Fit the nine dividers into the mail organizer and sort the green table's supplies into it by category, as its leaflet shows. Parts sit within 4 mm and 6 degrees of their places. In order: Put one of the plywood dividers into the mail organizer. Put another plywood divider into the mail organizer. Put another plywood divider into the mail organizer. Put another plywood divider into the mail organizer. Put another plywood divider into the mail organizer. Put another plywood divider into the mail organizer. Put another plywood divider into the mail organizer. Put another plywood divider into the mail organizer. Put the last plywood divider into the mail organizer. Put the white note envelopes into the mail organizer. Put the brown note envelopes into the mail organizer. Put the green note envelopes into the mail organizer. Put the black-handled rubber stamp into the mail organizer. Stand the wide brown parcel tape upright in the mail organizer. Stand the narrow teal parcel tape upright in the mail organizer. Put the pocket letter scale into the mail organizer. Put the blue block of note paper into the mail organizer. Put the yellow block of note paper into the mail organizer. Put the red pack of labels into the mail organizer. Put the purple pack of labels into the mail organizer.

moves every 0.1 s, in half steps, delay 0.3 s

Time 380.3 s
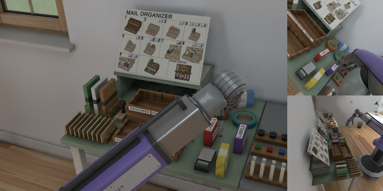C532 R547679491500600500519500598093t515490622i521603619m504605623r487605619l472601598e525640455

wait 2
Ri501500500r500493502l500498501
Ri502500500m501500500r500464501l501481507
Rm502500500r501442485l504457503
Rm502500500r503441464l509441481
Ri501500500r504464463l509454467
Rr503486474
Rl503494489
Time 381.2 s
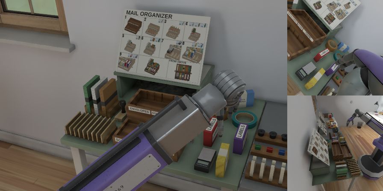C532 R547679491500600500519500598093t515490622i523603619m505605623r487556614l474568605e525640455

Rr500499495l501499498
R500496500l501499498
R500486500r500499498e500486500
R498472500r500499498l501499498e500474500
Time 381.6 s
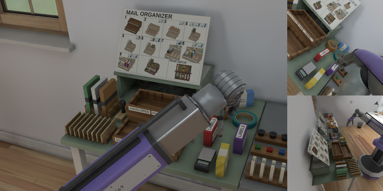C532 R547679491500600500519500598093t515490622i524603619m506605623r492532581l481533574e525640455

R498462500l501500498e500462500
R498452500r500500499l501500499e500454500
R500444500e502446498
R500448500e500448498
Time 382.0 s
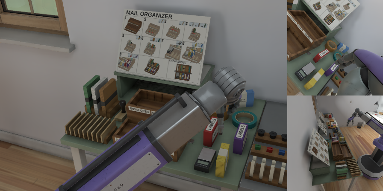C532 R547675491500600500519500598093t515490622i524603619m506605623r491531579l481532572e525635455

R500454500e502456500
R498458500e500458500
R498454500e500456500
R498454500e500454500
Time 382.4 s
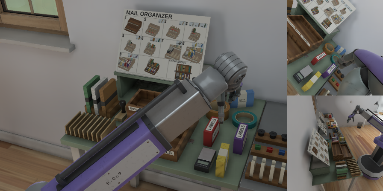C532 R547664491500600500519500598093t515490622i524603619m506605623r491531578l482532571e525624455

R500454500e500454500
R500452500e500452498
R500456500e500456500
R498456500e500458500
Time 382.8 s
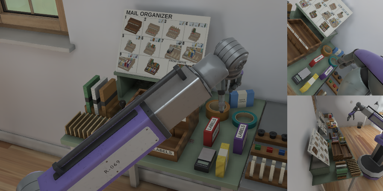C532 R547654491500600500519500598093t515490622i524603619m506605623r491531578l482532571e525615455

R498456500e500458500
R498458500e500460500
R500466500e500466500
R500478500e500476498
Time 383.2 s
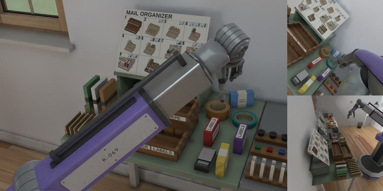C532 R547645491500600500519500598093t515490622i524603619m506605623r491531578l482532571e525605455

hold
hold
hold
hold
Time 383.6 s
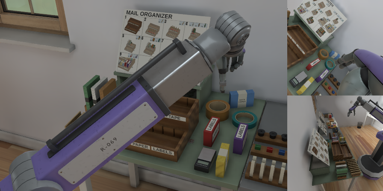C532 R547639491500600500519500598093t515490622i524603619m506605623r491531578l482532571e525600455

hold
B501501499
B508505491
R498498500 B520513479
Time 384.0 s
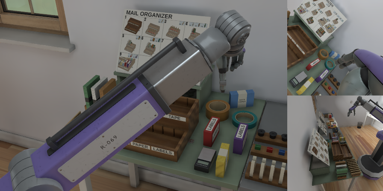C532 R547639491500600500519500598093t515490622i524603619m506605623r491531578l482532571e525601455

B532521466
B541526457
B546528452
B546528452
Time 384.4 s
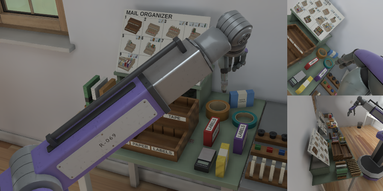C532 R549639492500600500524500597093t515490622i524603619m506605623r491531578l482532571e524600457

B542526457
B533521465
B521513477
hold
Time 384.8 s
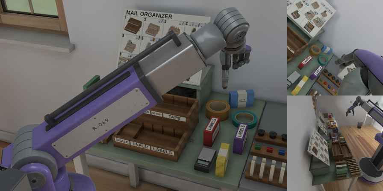C532 R552639495500600500538500593093t515490622i524603619m506605623r491531578l482532571e524600464

hold
hold
hold
hold
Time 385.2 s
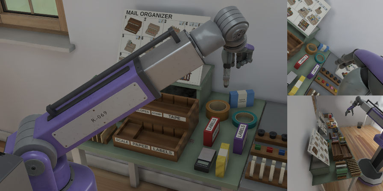C532 R554639495500600500541500591093t515490622i524603619m506605623r491531578l482532571e524600465

hold
hold
R489482509t500503500i500498501m500498500
R477468523t500506500i500495502m500494500
R455476548498500502500t500509500i500492502m500491500
